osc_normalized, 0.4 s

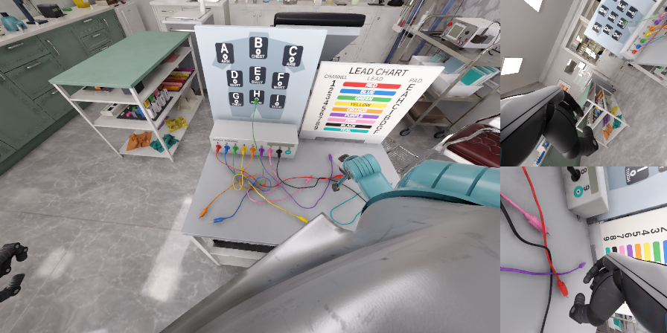R 247 -584 50, -19 -50 -85, 93 -36 0, 13, tips 17 27 106, 17 66 108, 6 44 74. L 429 338 182, 55 -6 -83, -71 50 -50, 13, tips 18 -27 107, 17 -67 108, 7 -43 74. Base. Head -33 52. Camera 117 -41 598, 51 -34 -79, -55 -84 0

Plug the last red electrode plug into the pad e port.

[0.003, -0.021, -0.198, 0.000, 0.000, 0.000, 0.73, 0.000, 0.000, 0.000, 0.000, 0.000, 0.000, 0.000, 0.000, 0.000, 0.000, 0.000, 0.000, 0.000, 0.000, 0.000, 0.74, 0.000, 0.000, 0.000, 0.000, 0.000, 0.000, 0.000, 0.000, 0.000, 0.000, 0.000, 0.000, 0.000, 0.000]
